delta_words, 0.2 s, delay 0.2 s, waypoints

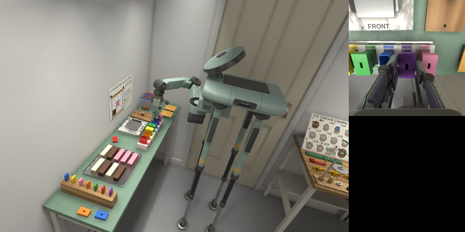R -20 819 1299, 0 100 1, 27 -1 96, 33. Base. Camera 947, 8 53 85, 99 -14 0

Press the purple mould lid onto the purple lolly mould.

R right 5 down 15 close 33 B500499500
